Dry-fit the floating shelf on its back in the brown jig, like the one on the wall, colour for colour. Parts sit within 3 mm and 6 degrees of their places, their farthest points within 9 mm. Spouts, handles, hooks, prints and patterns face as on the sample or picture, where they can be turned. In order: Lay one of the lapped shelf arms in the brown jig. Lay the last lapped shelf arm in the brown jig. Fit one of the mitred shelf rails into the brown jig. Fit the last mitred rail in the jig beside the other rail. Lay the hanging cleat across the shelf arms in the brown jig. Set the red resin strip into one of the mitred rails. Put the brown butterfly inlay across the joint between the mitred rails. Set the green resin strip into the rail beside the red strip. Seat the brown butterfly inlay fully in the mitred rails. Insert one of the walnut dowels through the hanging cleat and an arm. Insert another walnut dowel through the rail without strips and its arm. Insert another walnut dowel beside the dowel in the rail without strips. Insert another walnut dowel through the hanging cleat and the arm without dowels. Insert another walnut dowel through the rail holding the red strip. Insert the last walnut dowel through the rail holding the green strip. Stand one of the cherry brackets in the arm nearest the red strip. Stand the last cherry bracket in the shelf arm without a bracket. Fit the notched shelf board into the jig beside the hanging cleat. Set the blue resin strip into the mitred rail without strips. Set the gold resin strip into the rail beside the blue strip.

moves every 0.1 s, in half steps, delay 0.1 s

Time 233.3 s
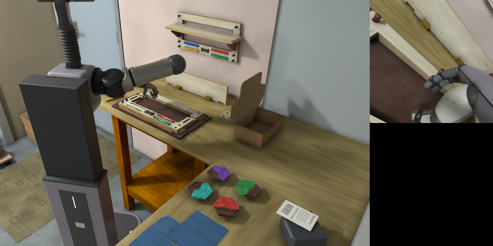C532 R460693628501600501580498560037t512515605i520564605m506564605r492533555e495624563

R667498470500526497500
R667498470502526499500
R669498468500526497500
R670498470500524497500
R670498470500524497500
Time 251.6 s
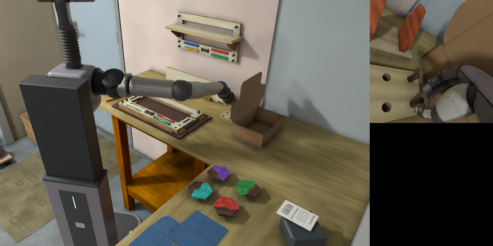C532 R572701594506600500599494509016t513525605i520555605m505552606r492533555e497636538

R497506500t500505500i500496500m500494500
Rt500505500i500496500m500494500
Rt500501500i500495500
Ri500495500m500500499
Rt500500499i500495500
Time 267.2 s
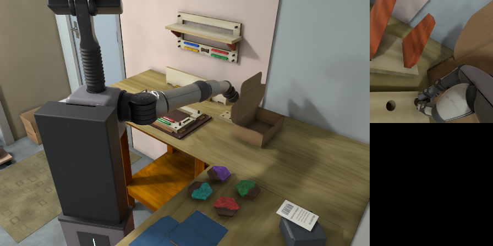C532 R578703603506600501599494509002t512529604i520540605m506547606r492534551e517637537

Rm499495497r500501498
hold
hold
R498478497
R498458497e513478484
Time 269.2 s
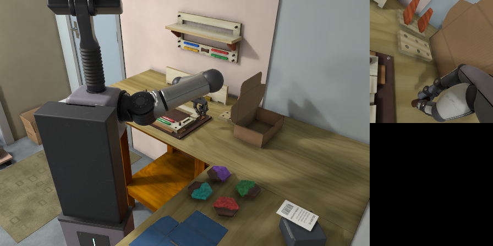C532 R516690581506600501599494509002t513530604i520542605m506548605r492536547e525616520

R354502447e461488562
R383514456e461494559
R419526469e469506549
R456526482
hold
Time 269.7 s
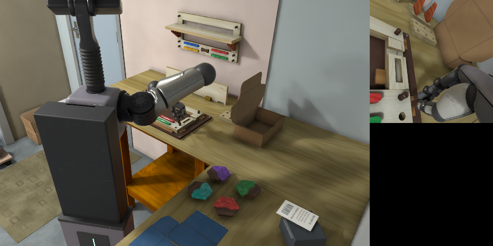C532 R493691573506600501599493509002t513530604i520542605m506548605r492536547e520615530

Ri499499499m499492495
R496502498
hold
hold
hold
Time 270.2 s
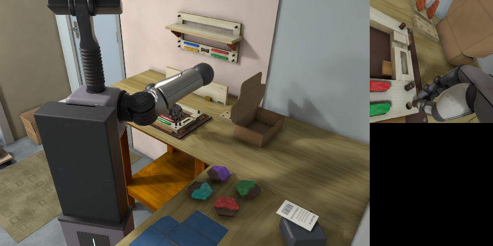C532 R491693572506600501599494509002t513530604i520543605m505548605r492536547e519616532

hold
hold
R498500501
Rt499509497i499497500m500493497
hold
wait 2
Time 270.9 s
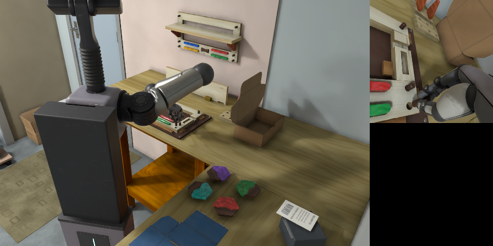C532 R491694572506600501599494509002t513531604i520543606m505548605r492536547e518616532

R497504500498500501500
R496510501498500504500
R496514501
R497514500
R497514500
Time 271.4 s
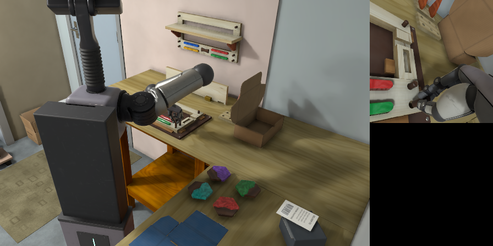C532 R491696572504600500600496509002t513531604i520542606m505548605r492536547e518617532

R497512500
R497512500
R499510498
R499510498
hold
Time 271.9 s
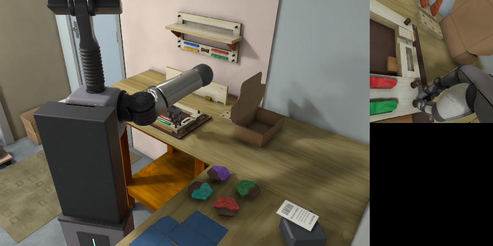C532 R491697572504600500600496509002t513531604i520542606m505548605r492536547e518617533

hold
hold
R496512498t500512496i499496499m499491496
R493520497t501519492i498493497m499487494
R493526497t501520491i498492497m499487493
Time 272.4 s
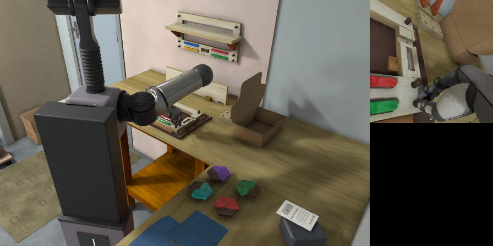C532 R491698572504600500600496509001t513531604i520542606m505548605r492536547e518618533

R496528498t501522491m499485493
R496530498
R497528500t502520491i499498499m499483491
R497524500t502517492i497493496m500484492
R500516500m501486493
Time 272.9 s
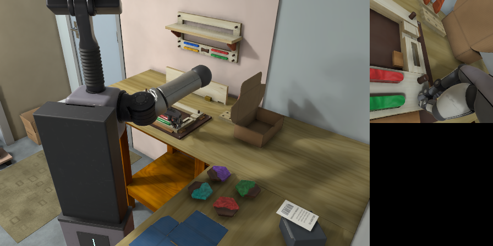C532 R490702572505600500599495509000t513534603i519538604m503549605r492536547e517619535

R500510500t502518492m500486494
R501504504
R500502503
hold
hold
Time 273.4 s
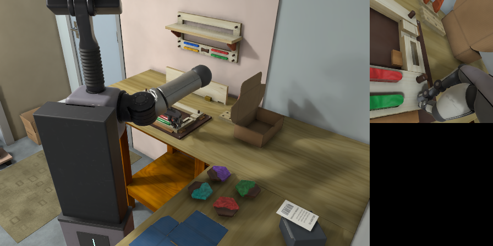C532 R490702571504600499600496509000t512533603i520535603m506549606r492536547e517619535

hold
R500500503t501510496i498497499m499493497
R500494503t501500500i500501500m500499500
R500480503501500502500t500499500i500501501m500501500e509496489
R500468500t500498500i501503501m500503500e512490482
R499464498501500504500t500497500i502504502m500504500e514490478
R497470495500500507500t500492500i502512502m500507499r500499502
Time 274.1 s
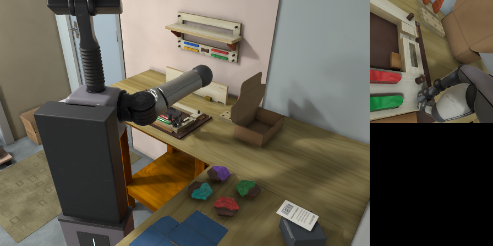C532 R490699572504600500600496509001t512530603i520537604m506552606r492536547e518618533

R498480494500500507500t501490501i501522501m500510499r500499504
Rt500493501i500516501m500505500r500499504
Ri499512500m499501500r500499505
Rr500499504
Ri499502500r500499504
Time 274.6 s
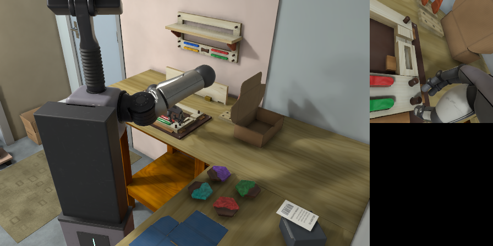C532 R490696571500600500600500509024t512521604i521557606m506559605r492534552e520617530

R497500500
Rt500506500i499495500m500496500
Ri500494500m500495500
Ri500494500m500495500
Rt500505500i500494500m500495500
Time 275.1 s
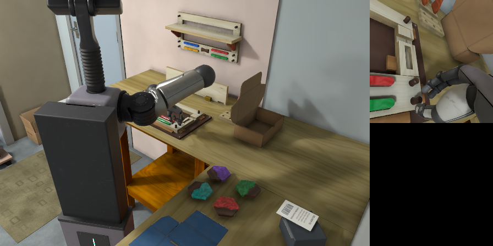C532 R490696571500600500600500509015t512526605i520553606m505554605r492534555e520617530

Rt500504500i500494500m500495500
Rt500505500i500494500m500495500
Rt500505500i500493500m500495500
Rt500505500i500494500m500495500
Rt500505500m500495500
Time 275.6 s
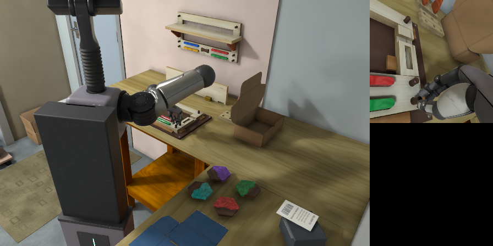C532 R490696571500600500600500509002t512532605i520545606m505548605r492534555e520617530

hold
R500500500t501505498i499496499m500498499r500500499
Rt501510497i498495498m500496498r500500498
R503502500t502513495i498493497m500494497r500500497
R500504500t501506498i499497499m500497499
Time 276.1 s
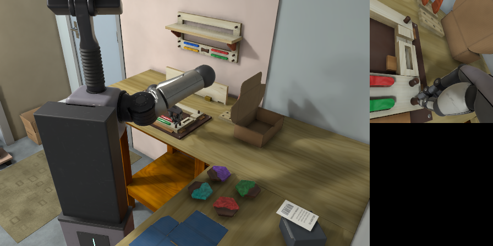C532 R491696571500600500600500509000t512536604i519540605m505543605r492534554e520617530

R500506500t501503499i500499500m500499500r500500498
R498510501i500501500r500501498
R498514501r500501499
R497518500t501503499i500499499
R499524498t501505498i499498499m500498499r500500501
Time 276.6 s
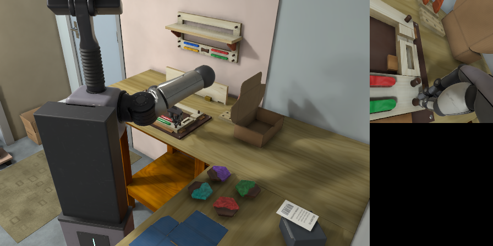C532 R491698572500600500600500509000t512535605i520540605m505542604r492535551e520618531

R499528498t502511496i499497498m499497498r499500500
R499534498t502516494i498495498m499495498r500500498
hold
Rt503514495i498493497m500496499
R503524498r500501498
